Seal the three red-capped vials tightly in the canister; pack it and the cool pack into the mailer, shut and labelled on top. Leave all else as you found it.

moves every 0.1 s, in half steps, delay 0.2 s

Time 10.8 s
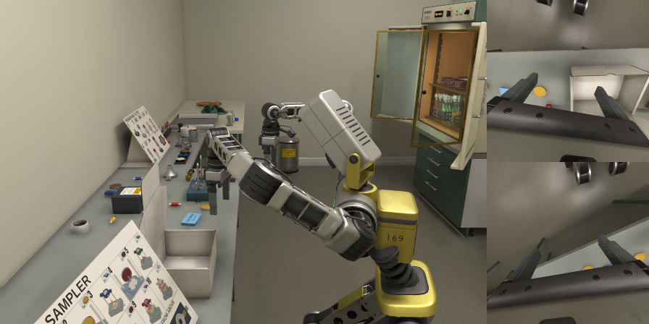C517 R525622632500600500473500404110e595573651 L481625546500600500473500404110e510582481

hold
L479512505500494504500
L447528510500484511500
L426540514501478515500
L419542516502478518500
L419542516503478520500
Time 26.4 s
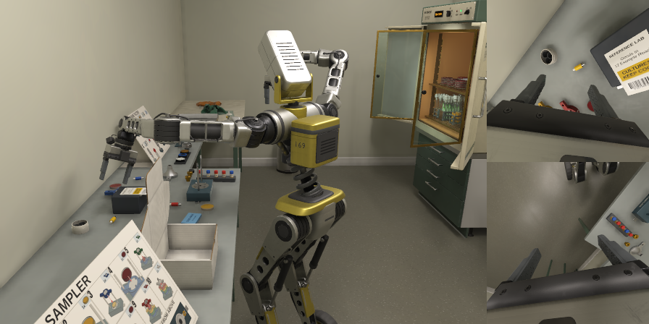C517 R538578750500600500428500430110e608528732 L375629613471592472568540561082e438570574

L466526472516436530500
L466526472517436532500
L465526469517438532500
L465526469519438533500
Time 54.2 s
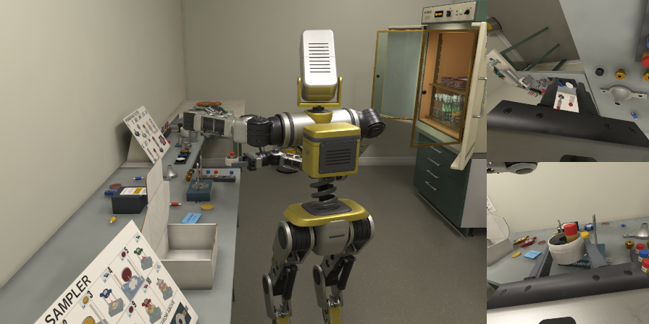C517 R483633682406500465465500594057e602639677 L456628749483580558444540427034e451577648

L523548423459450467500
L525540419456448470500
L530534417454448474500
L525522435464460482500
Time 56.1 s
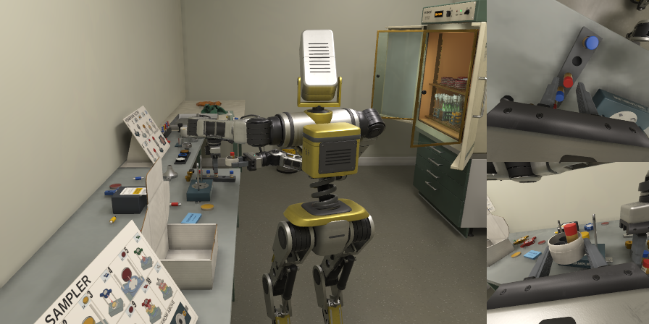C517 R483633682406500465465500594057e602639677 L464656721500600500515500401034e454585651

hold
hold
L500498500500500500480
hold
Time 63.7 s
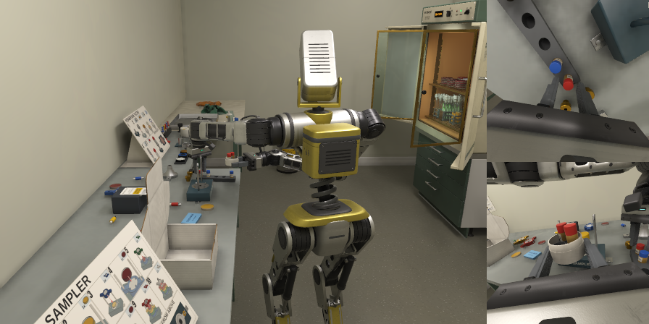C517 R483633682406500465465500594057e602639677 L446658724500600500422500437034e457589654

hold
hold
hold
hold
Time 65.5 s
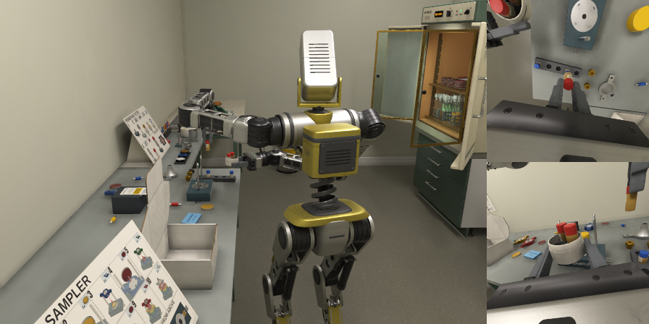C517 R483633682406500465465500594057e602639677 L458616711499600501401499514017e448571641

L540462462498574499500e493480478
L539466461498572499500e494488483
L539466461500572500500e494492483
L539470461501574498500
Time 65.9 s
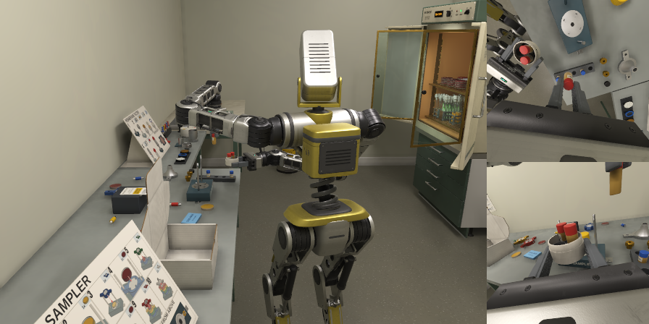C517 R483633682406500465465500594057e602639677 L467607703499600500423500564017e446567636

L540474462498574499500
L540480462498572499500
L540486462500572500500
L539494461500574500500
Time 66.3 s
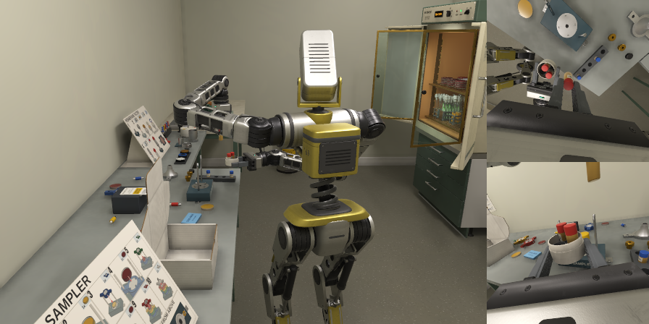C517 R483633682406500465465500594057e602639677 L476601695500600500468500595017e445566633

L539502461498574499500
L540510462498572499500e495502490
L537522465500568500500e495504490
L527546474500552500500
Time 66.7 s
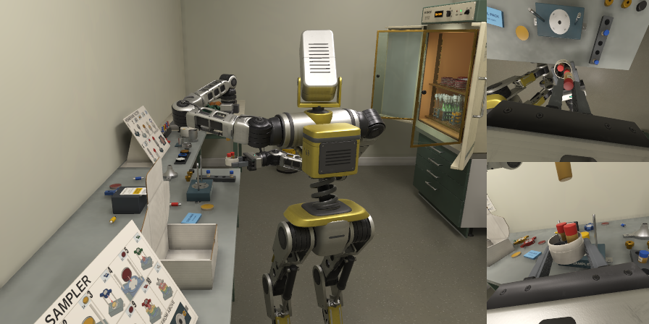C517 R483633682406500465465500594057e602639677 L484600686500600500523500597017e444567631

L515564482498532499500
L507546492
L503516499
hold
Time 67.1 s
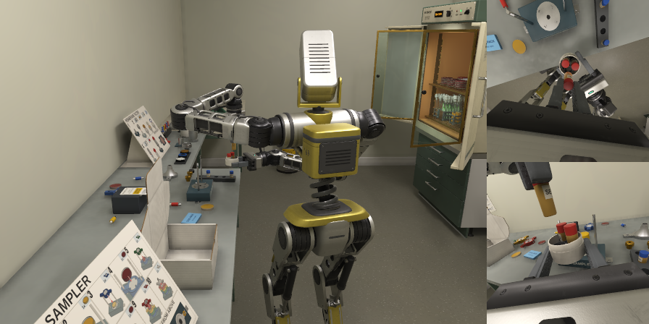C517 R483633682406500465465500594057e602639677 L489610681500600499554501584017e443570629

L500500500500500500500
L500504500
L502518501
L502534501
L502538501
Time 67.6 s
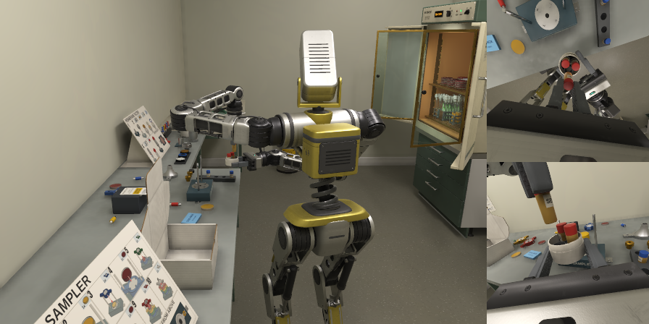C517 R483633682406500465465500594057e602639677 L490611681500600500554500584017e442571629

L500534500
L500530500
L500528500
L500526500
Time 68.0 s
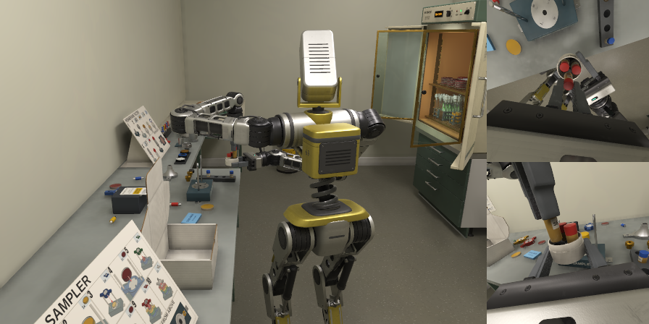C517 R483633682406500465465500594057e602639677 L490619682500600500553501584017e442574629

L500524500
L500514500
L500504500
hold
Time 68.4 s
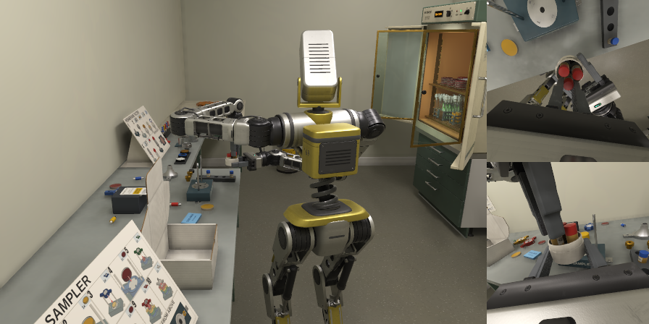C517 R483633682406500465465500594057e602639677 L490624681500600499553501584017e442576629

hold
L500500500500500500510
L500500500500500500509
hold
hold
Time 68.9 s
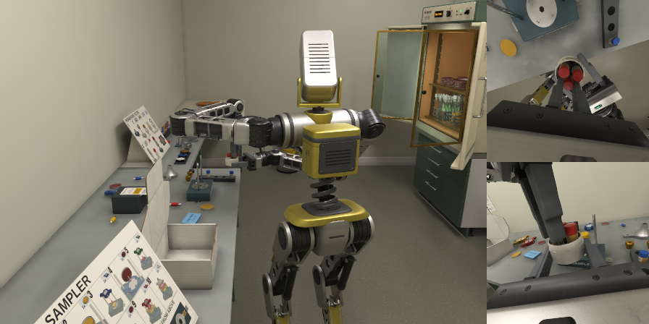C517 R483633682406500465465500594057e602639677 L490625682500600500554500584028e442577628

L500486500
L500462500
L491436501500496500540e498470493
L473420498500488500540
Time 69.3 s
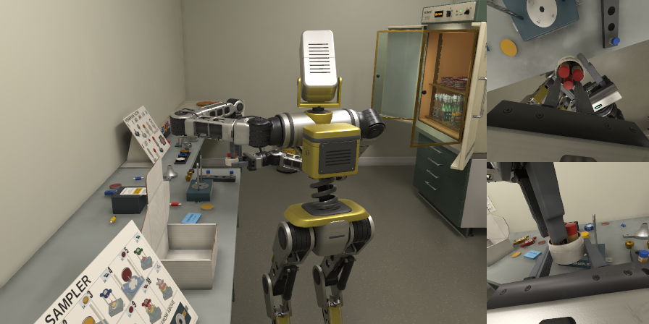C517 R483633682406500465465500594057e602639677 L490624681500600499553501584026e442576628

L441428492500474500540
L406456489500458500520
R494500515 L385488488500448500500
R488500542 L378510487500444500500
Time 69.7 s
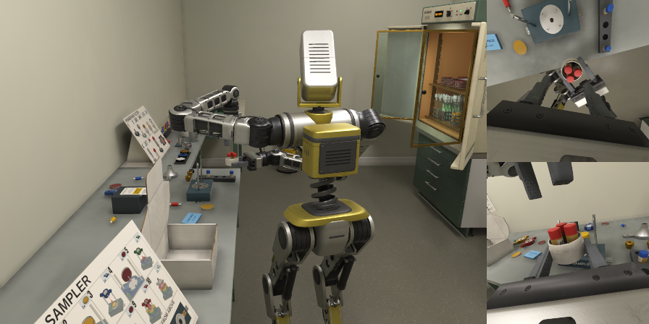C517 R483633682406500465465500594057e602639677 L484609681500600500545500589066e441571625

R482500562 L380526488500444500500
R481500566 L382538489499446502500
R487500551 L387548488499450502500
R494500526 L388552489499450502500
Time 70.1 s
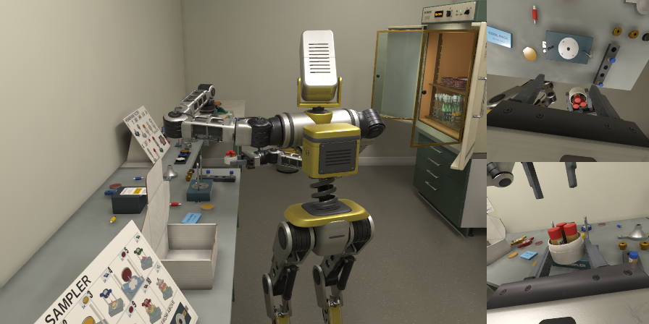C517 R481633690406500465465500594057e598636679 L458610678501600500506500600086e438574611

L393558489500450500500
L397566488502454501500
L401574490501456503500
L407580492499458502500e498508506
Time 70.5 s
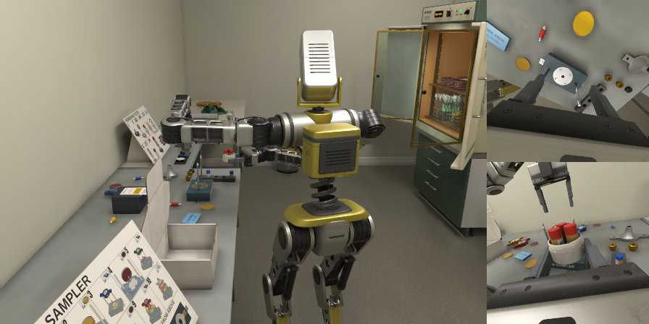C517 R479633697406500465465500594057e593633681 L434621676501600499468501595086e438578605

L414586495499460502500e498508516
L419590494501462503500e499512525
L438572495502472501500
L470536499502488501500
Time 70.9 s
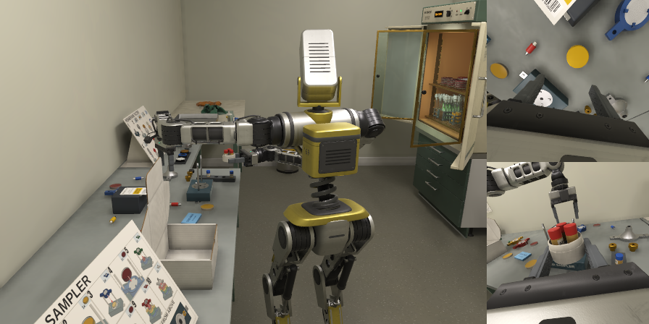C517 R479633697406500465465500594057e593633681 L413638673501600499440501580086e438580606

hold
hold
hold
hold
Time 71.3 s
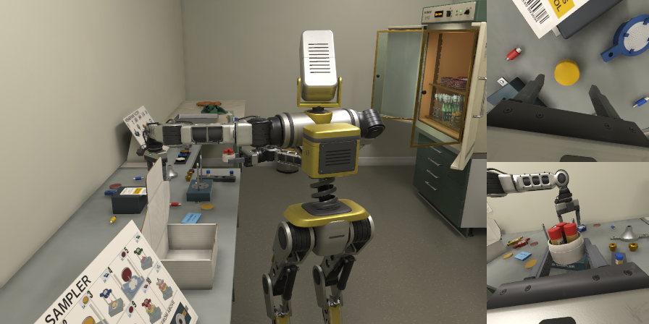C517 R479633697406500465465500594057e593633681 L405647672500600500430500571086e438582609

hold
L501500503
hold
L502500501
hold
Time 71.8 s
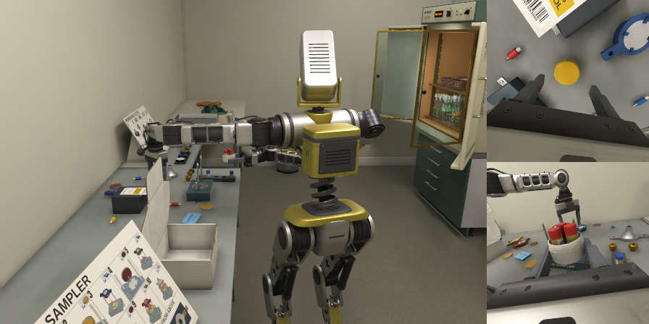C517 R479633697406500465465500594057e593633681 L405647672500600500430500572086e438582609

hold
L501534498
L501566496
L501572498
L501560498
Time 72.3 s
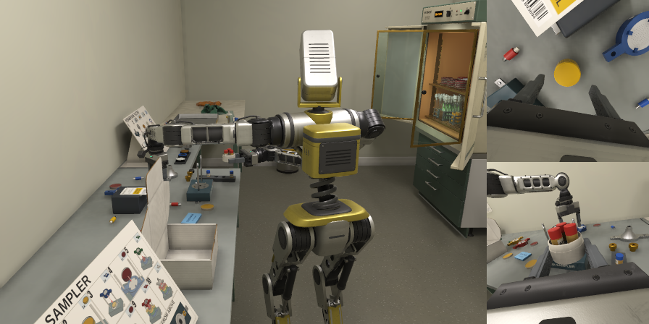C517 R479633697406500465465500594057e593633681 L406652672500600500430500572086e438583609

L500542500
L500528500
L500514500
hold
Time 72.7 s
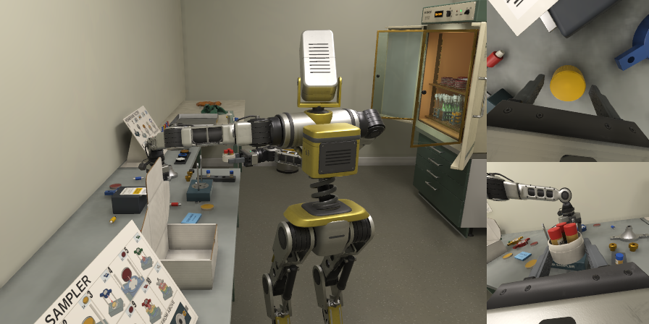C517 R479633697406500465465500594057e593633681 L406663672500600500430500572086e438586611

hold
L500498500500500500460
L500498500500500500460
L500500500500500500460
L500500500500498500490
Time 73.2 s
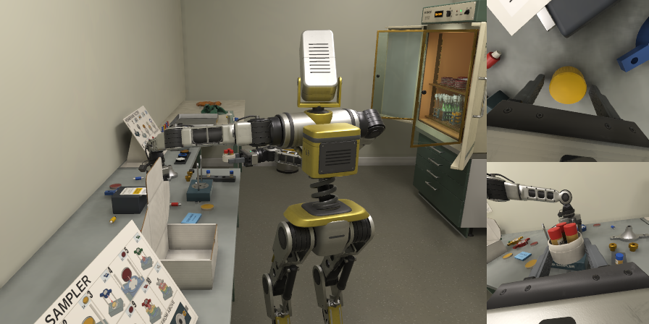C517 R479633697406500465465500594057e593633681 L406665672500600500430500572078e439587612

L500500500500498500490
L500500500500500500490
hold
hold
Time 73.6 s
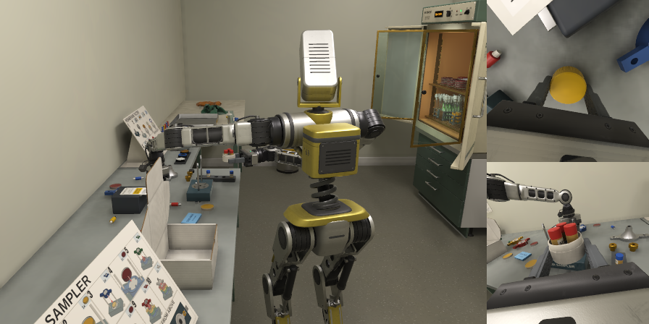C517 R479633697406500465465500594057e593633681 L406665672500600500430500571061e439587612

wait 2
L500468500
L501436503
L506412513500494500500
L513408528500486500500
L527426558498470499500e503478537
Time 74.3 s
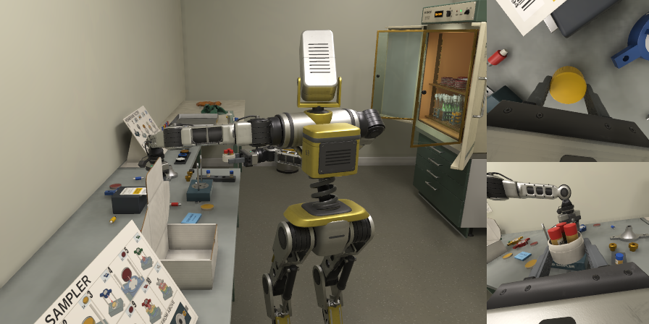C517 R479633697406500465465500594057e593633681 L406658672500600500430500571061e438585610

L542448585498454499500
L556458594500442500500
R500500500 L564460589500436500500
L573458578500432500500
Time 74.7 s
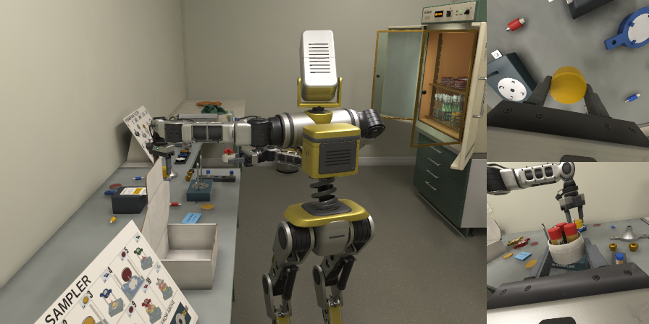C517 R479633697406500465465500594057e593633681 L411642684500600500416500555061e439581618

L579458567500430500500
L584456554500428500500e515482538
L587456542500428500500e514478531
L588456532500428500500e512478524
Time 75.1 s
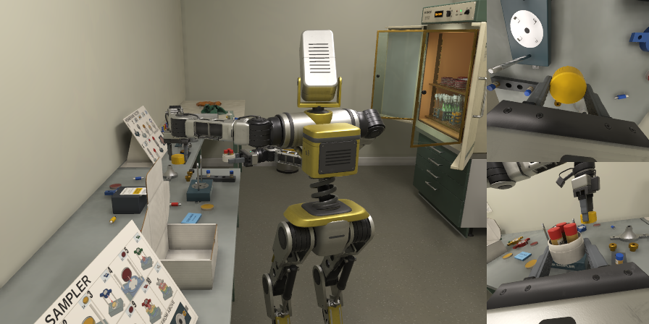C517 R479633697406500465465500594057e593633681 L427633701500600500400500508061e442579631

L591456525501428498500e511482521
L596456513501428498500e510482519
L597456503500428500500e508482512
L601458488500428500500e506480507
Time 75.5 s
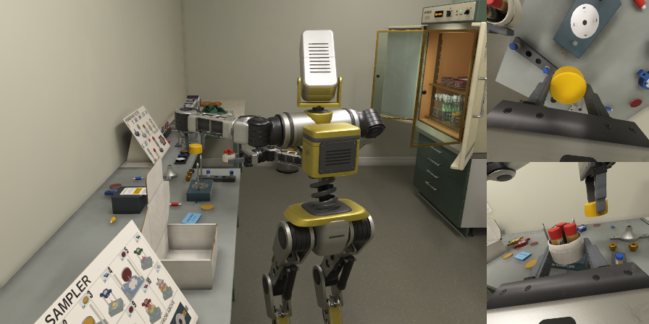C517 R479633697406500465465500594057e593633681 L443624708500600500407500462061e445574637

L603458473500430500500
L598462457501436498500
L590474449501442498500
L565510461499458497500
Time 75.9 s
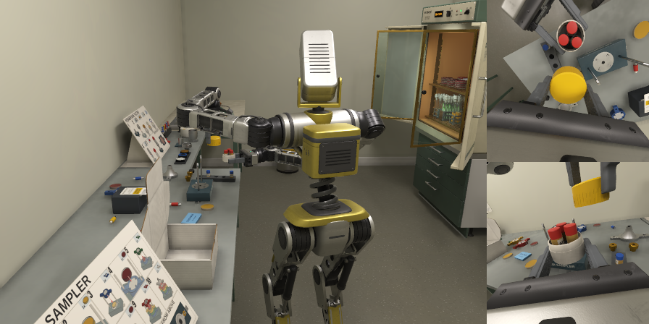C517 R479633697406500465465500594057e593633681 L468614707499600500444500417061e446570638

L537544478499476497500
L514540491
hold
hold
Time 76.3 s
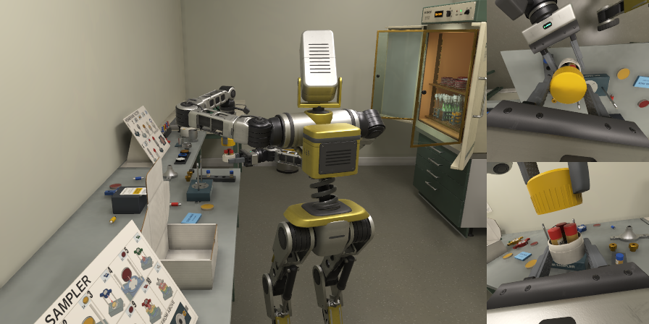C517 R479633697406500465465500594057e593633681 L482615699500600500472500404061e446570637

hold
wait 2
L498502499
hold
hold
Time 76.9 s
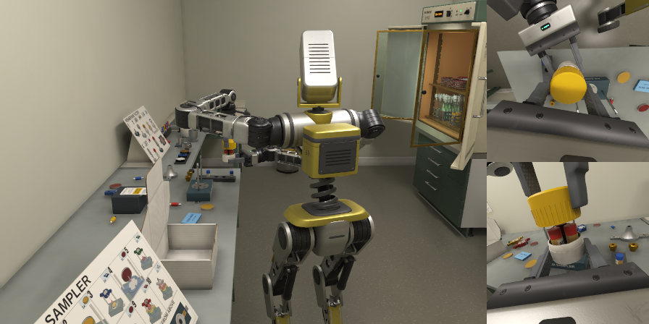C517 R479633697406500465465500594057e593633681 L482617698500600500473501404061e445571637

hold
L500516500
L498532499
L498534499
L500528500
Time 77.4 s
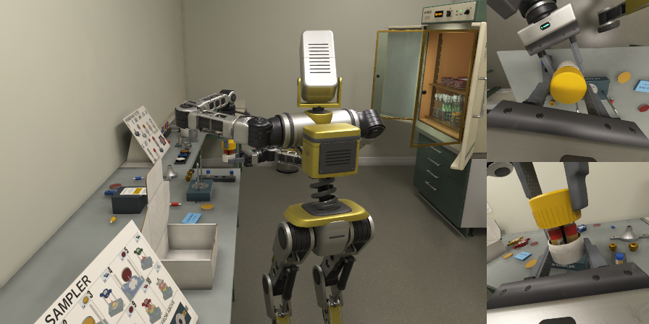C517 R479633697406500465465500594057e593633681 L482618698500600500473501404061e445572636

L500522500
L500514500e500498500
L500506500
hold
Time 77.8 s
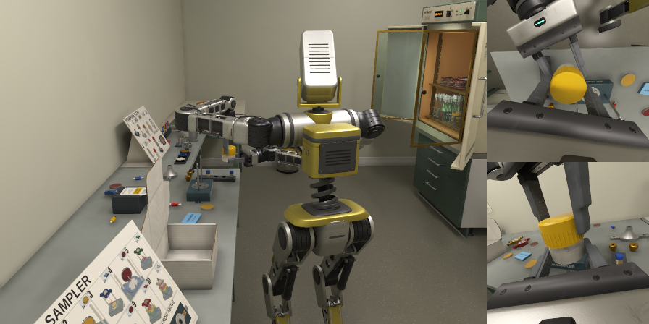C517 R479633697406500465465500594057e593633681 L482625698500600500473501404061e445574636

L500502500
hold
L500502500500506500500
L500502500500542500500
L500502500500582500500
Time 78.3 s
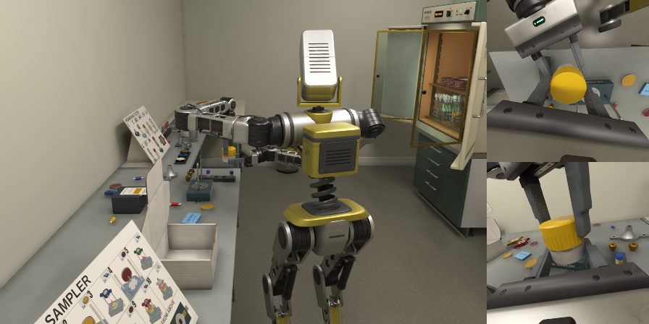C517 R479633697406500465465500594057e593633681 L482625698500600500473500404061e445574636

L500502500500602500500
L500502500499606502500e500500500
L500502500499606502500
L501502498500606500500
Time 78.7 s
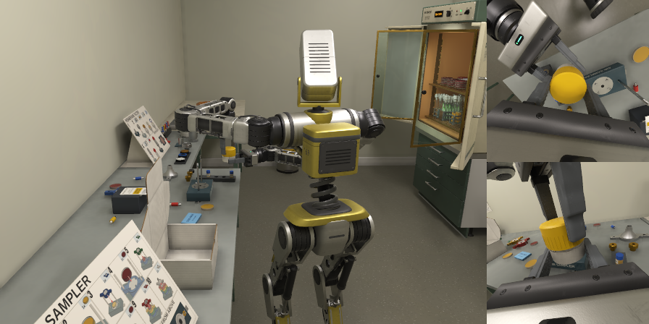C517 R479633697406500465465500594057e593633681 L482625698501600500430500428061e445575636

L499502497500606500500
L498502499500606500500e500498500
L498502499499606502500
L500502500499606502500
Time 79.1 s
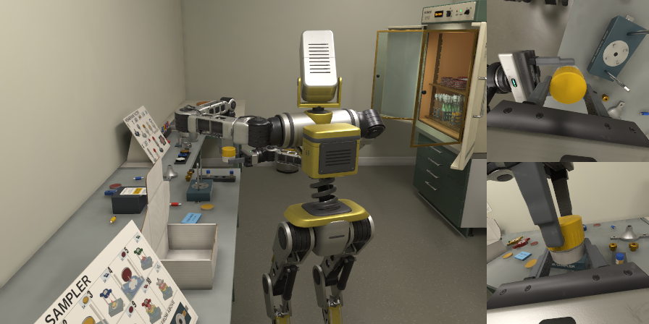C517 R479633697406500465465500594057e593633681 L482625698501600500400501499061e445575636

L498504499499606502500
L498504499500604500500
L498502499500604500500e499500497
L498502499501606503500
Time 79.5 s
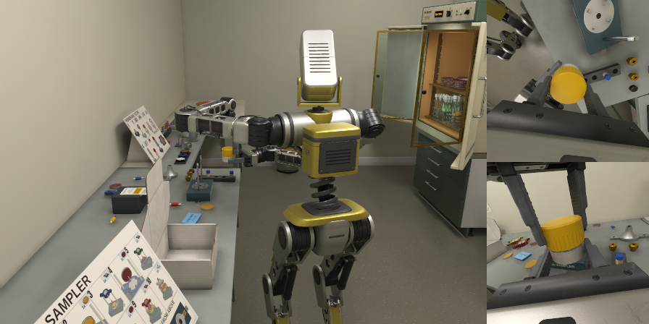C517 R479633697406500465465500594057e593633681 L482626698500600500429500570061e445576637

L498502499501606503500
L498502499499606502500
L497502501499604502500e500498500
L497502501499604502500
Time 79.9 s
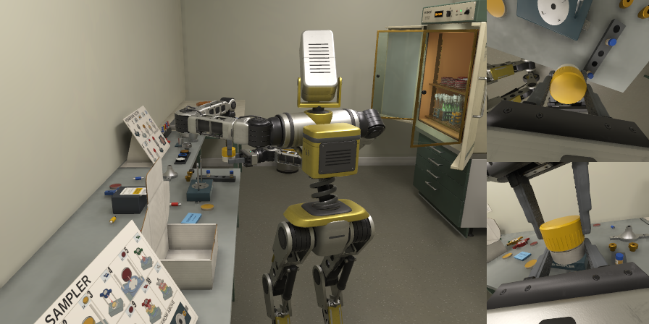C517 R479633697406500465465500594057e593633681 L482626698501600500499500600061e445576636

L498502499502606501500
L498502499502606501500
L497502501501604503500e500500500
L497502501499604502500
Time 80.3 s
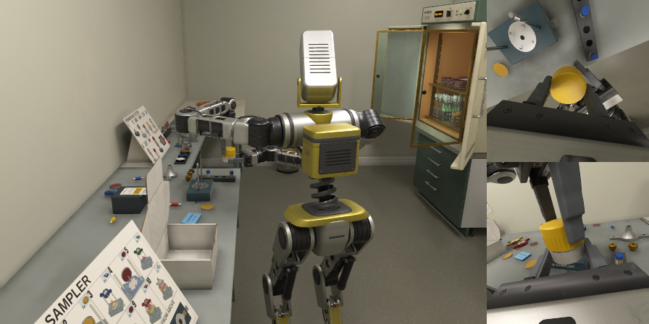C517 R479633697406500465465500594057e593633681 L482626698501600500570500572061e445576636

L497502501500606500500
L497502501502598501500e499500497
L499502502502562501500
hold
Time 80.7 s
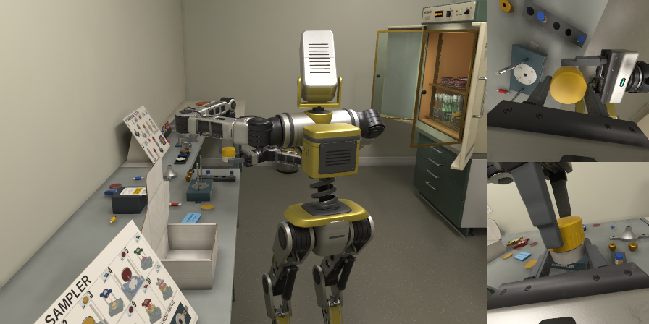C517 R479633697406500465465500594057e593633681 L482626698501600500600499502061e445577637

hold
hold
L500502500499500502513
hold
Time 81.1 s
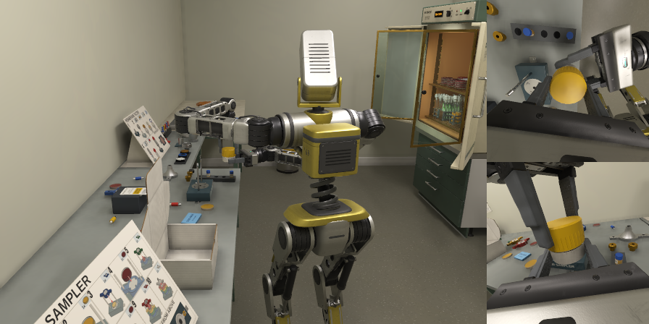C517 R479633697406500465465500594057e593633681 L482626698500600500597499475061e445577636

L500500500502500501500
hold
hold
L499500502
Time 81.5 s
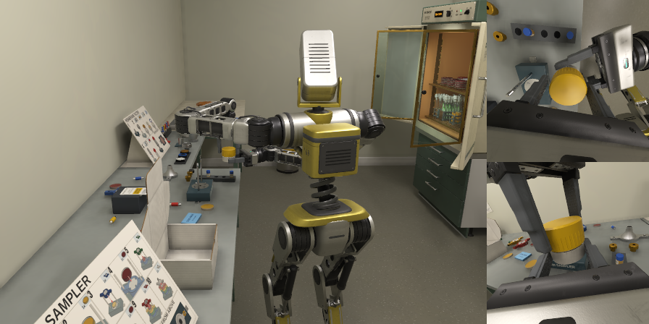C517 R479633697406500465465500594057e593633681 L482626698500600500597500474074e445577637

L499500502500476500500
L500500500500432500500
L500500500500402500500
L500500500500392500500e499494497
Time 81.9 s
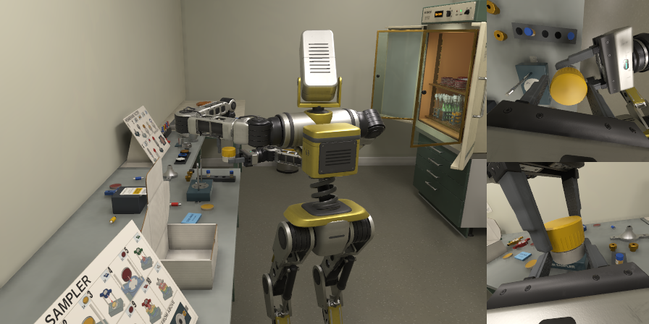C517 R479633697406500465465500594057e593633681 L482626698500600500598500481074e445577636

L500500500500390500500
L500500500500390500500
L500500500500392500500
L500500500500392500500e499494497
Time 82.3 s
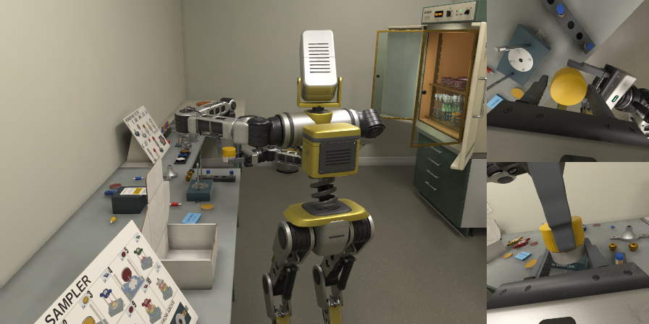C517 R479633697406500465465500594057e593633681 L482626698500600500584500554074e445576636

L500500500500392500500
L500500500500390500500
L500500500500390500500
L500500500500392500500e499494497
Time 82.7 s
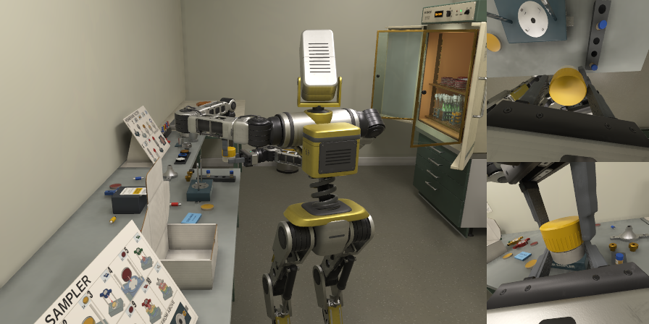C517 R479633697406500465465500594057e593633681 L482626698500600500519500598074e445576636

L501500498500392500500
L500498500500390500500
L500500500500390500500
L500500500500392500500e499496497
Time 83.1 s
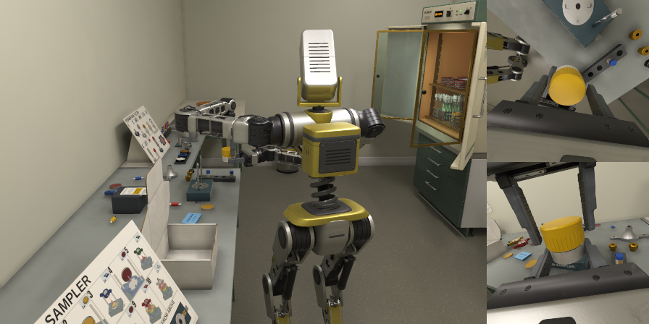C517 R479633697406500465465500594057e593632681 L482626698500600500442500581074e445575636

L500500500500392500500
L500500500500390500500
L502500501500390500500e499496497
L500500500500392500500
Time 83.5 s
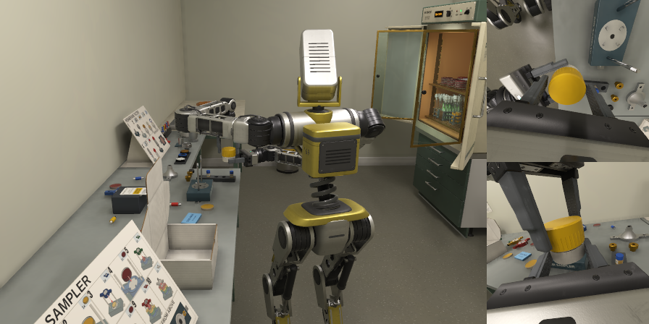C517 R479633697406500465465500594057e593633681 L482626698500600500401500514074e445575636

L500498500500392500500
L500500500500390500500
L500500500500390500500e499496497
L500500500500392500500
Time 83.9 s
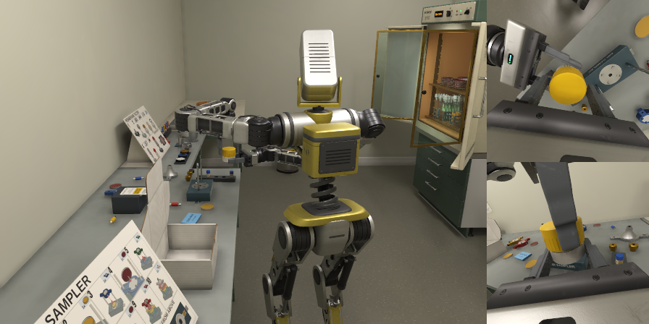C517 R479633697406500465465500594057e593633681 L482626698500600500422500438074e445575636

L500500500500392500500
L500500500500392500500e499496497
L500500500500398500500
L500500500502404501500
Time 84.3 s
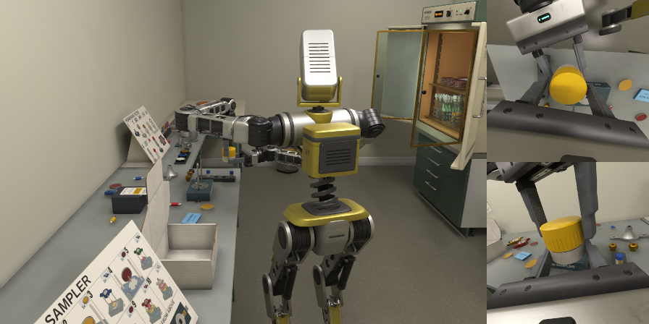C517 R479633697406500465465500594057e593633681 L482626698500600500491500400074e445574636

L500500500500428500500
L500500500500466500500
L500500500500492500460
L500500500500500500460
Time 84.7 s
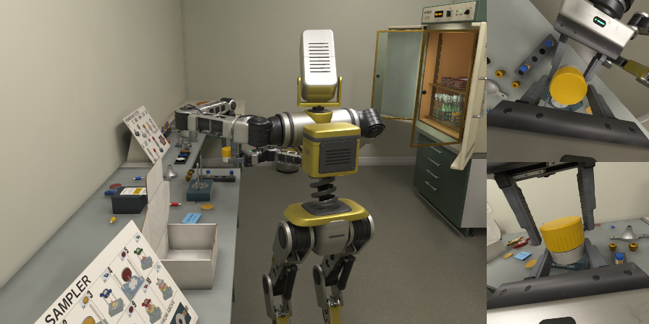C517 R479633697406500465465500594057e593633681 L482626698500600500552500414074e445574636

L500500500500500500460
L500500500500500500490
L500500500500500500490
L500500500500500500490
L500500500500524500500e502492501
